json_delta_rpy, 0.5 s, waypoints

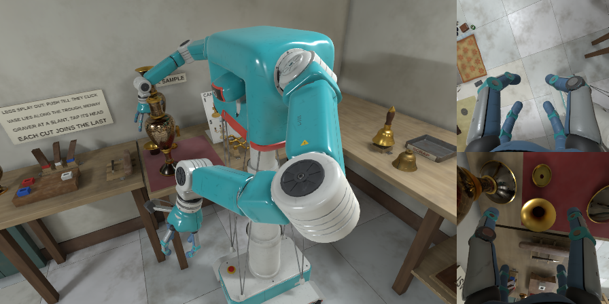R 382 -585 188, 12 -11 -99, 62 78 -1, 126, tips 0 -73 123, 73 0 123, 0 73 123, -73 0 123. L 393 283 204, 34 -1 -94, 42 -90 16, 56, tips 0 35 123, 34 0 123, 0 -34 123, -34 0 123. Base. Camera 391 737 735, -27 -80 -53, -92 37 -9

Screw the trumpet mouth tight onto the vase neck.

{"right": {"position": {"x": 3.1, "y": -1.0, "z": -151.7}, "rotation": {"roll": 5.9, "pitch": 6.8, "yaw": 6.1}, "thumb": {"thumb_x": 0.0, "thumb_y": 0.1, "thumb_z": -0.6}, "index": {"index_x": -0.1, "index_y": 0.0, "index_z": 0.1}, "middle": {"middle_x": 0.0, "middle_y": -0.1, "middle_z": 0.1}, "ring": {"ring_x": 0.1, "ring_y": 0.0, "ring_z": 0.1}}, "left": {"position": {"x": 0.2, "y": 0.0, "z": -0.2}, "thumb": {"thumb_x": 0.0, "thumb_y": 0.1, "thumb_z": 0.0}, "index": {"index_x": -0.1, "index_y": 0.0, "index_z": 0.1}, "middle": {"middle_x": 0.0, "middle_y": 0.4, "middle_z": 0.3}, "ring": {"ring_x": 0.1, "ring_y": 0.0, "ring_z": 0.1}}}
